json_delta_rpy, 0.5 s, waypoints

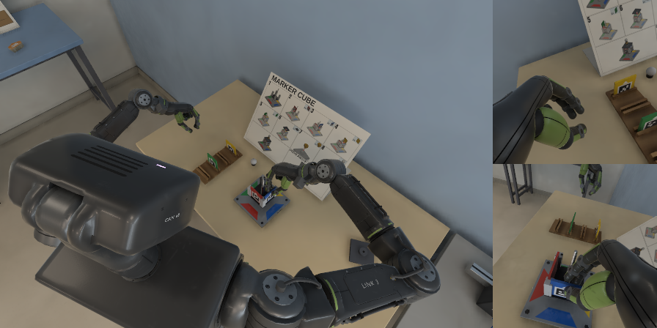R 399 -116 124, -35 26 -90, 51 86 5, 6, tips 15 35 124, 24 55 126, 7 57 125, -10 43 56, -22 42 51. L 549 261 114, -10 -38 -92, -91 40 -6, 13, tips 15 -33 124, 24 -61 126, 7 -61 125, -10 -40 66, -21 -39 59. Base. Camera -8 -198 907, 50 21 -84, 37 -93 -1

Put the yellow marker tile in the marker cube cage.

{"right": {"position": {"x": 7.6, "y": 3.7, "z": 77.7}, "rotation": {"roll": 0.0, "pitch": -0.1, "yaw": -4.1}, "grip": 0.14, "thumb": {"thumb_x": 0.0, "thumb_y": -3.0, "thumb_z": 0.0}, "index": {"index_x": -0.3, "index_y": 5.9, "index_z": -0.9}, "middle": {"middle_x": 0.0, "middle_y": 4.5, "middle_z": 0.1}, "ring": {"ring_x": 0.1, "ring_y": -2.6, "ring_z": 6.8}, "little": {"little_x": 0.1, "little_y": -1.6, "little_z": 6.9}}, "left": {"position": {"x": -0.2, "y": 0.2, "z": 0.1}, "thumb": {"thumb_x": -0.1, "thumb_y": 0.6, "thumb_z": 0.1}, "index": {"index_x": 0.1, "index_y": -0.6, "index_z": 0.1}, "middle": {"middle_x": 0.1, "middle_y": -0.5, "middle_z": 0.1}, "ring": {"ring_x": 0.0, "ring_y": 0.0, "ring_z": -0.2}, "little": {"little_x": -0.5, "little_y": -0.1, "little_z": -0.5}}, "base": {"forward": 0.1, "left": 0.1, "turn_left": 0.0}}
